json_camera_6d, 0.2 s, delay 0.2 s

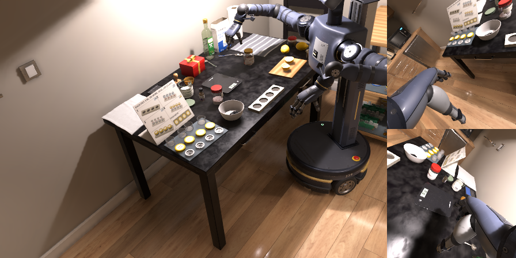R 259 -526 2124, 15 78 61, -79 46 -40, 72, tips 15 -12 123, 15 106 124, 6 44 74, -10 40 69, -21 38 61. L 501 -80 1504, 15 78 61, 98 -17 -2, 96, tips 15 12 123, 21 -106 124, 4 -106 125, -13 -107 122, -28 -104 102. Base. Camera 1875, -15 -78 -61
{"right": {"position": [0.259, -0.526, 2.124], "rotation": [0.592, 0.427, -0.684, -0.792, 0.463, -0.398], "gripper": 0.072, "thumb": [0.015, -0.012, 0.123], "index": [0.015, 0.106, 0.124], "middle": [0.006, 0.044, 0.074], "ring": [-0.010, 0.040, 0.069], "little": [-0.021, 0.038, 0.061]}, "left": {"position": [0.501, -0.080, 1.504], "rotation": [-0.087, -0.607, 0.790, 0.985, -0.172, -0.024], "gripper": 0.096, "thumb": [0.015, 0.012, 0.123], "index": [0.021, -0.106, 0.124], "middle": [0.004, -0.106, 0.125], "ring": [-0.013, -0.107, 0.122], "little": [-0.028, -0.104, 0.102]}, "base": [0.000, 0.000, 0.000]}

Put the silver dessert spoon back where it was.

{"right": {"position": [0.259, -0.532, 2.156], "rotation": [0.642, 0.402, -0.653, -0.749, 0.513, -0.420], "gripper": 0.046, "thumb": [0.015, 0.006, 0.121], "index": [0.015, 0.087, 0.120], "middle": [0.006, 0.044, 0.075], "ring": [-0.010, 0.040, 0.066], "little": [-0.021, 0.039, 0.060]}, "left": {"position": [0.501, -0.080, 1.504], "rotation": [-0.087, -0.608, 0.790, 0.985, -0.172, -0.024], "gripper": 0.096, "thumb": [0.015, 0.012, 0.123], "index": [0.021, -0.106, 0.124], "middle": [0.004, -0.106, 0.125], "ring": [-0.013, -0.107, 0.122], "little": [-0.028, -0.104, 0.102]}, "base": [0.000, 0.000, 0.000]}
